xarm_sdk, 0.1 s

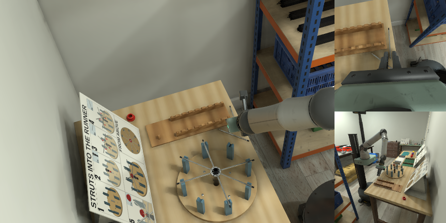R 426 -266 47, -6 -59 -81, -100 9 1, 11. Base. Camera 782 581 1313, -8 -61 -79, -96 27 -11
arm.set_servo_cartesian([425.6, -265.8, 47.2, 179.6, -36.3, -94.8])
arm.set_gripper_position(85)
base.move(0.0, 0.0, 0.0)

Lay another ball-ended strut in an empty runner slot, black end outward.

arm.set_servo_cartesian([426.7, -265.6, 45.0, 179.8, -36.3, -94.8])
base.move(0.0, 0.1, 0.0)
